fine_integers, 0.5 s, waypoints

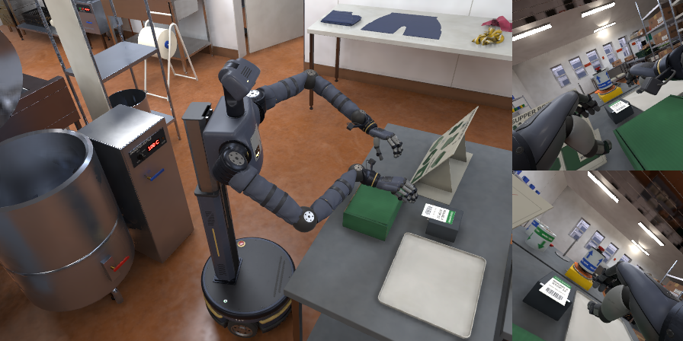R 732 -89 988, 65 -22 -73, 70 -22 68, 26, tips 15 26 124, 21 67 125, 4 67 125, -13 68 121, -27 69 110. L 664 139 1017, 33 -51 -79, -72 41 -56, 60, tips 15 -9 124, 21 -84 125, 4 -84 125, -12 -85 122, -27 -87 109. Base. Camera 445 -1296 2104, -19 75 -63, 98 19 -8
73235,-8869,98824,19920,14543,5619,2620,1474,2613,12409,2090,6719,12540,421,6747,12514,-1264,6780,12114,-2725,6940,10960,66445,13926,101655,-13581,25915,-9853,5981,1519,-927,12438,2071,-8391,12523,449,-8425,12472,-1227,-8499,12164,-2737,-8714,10917,0,0,0

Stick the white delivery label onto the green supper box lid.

75626,-8064,99229,20234,13432,5539,2603,1484,2599,12411,2085,6719,12496,423,6752,12511,-1262,6785,12111,-2732,6954,10962,67903,15829,102488,-13778,25904,-10147,5938,1524,-928,12438,2069,-8410,12524,452,-8430,12467,-1224,-8517,12165,-2737,-8711,10918,-4,0,-1
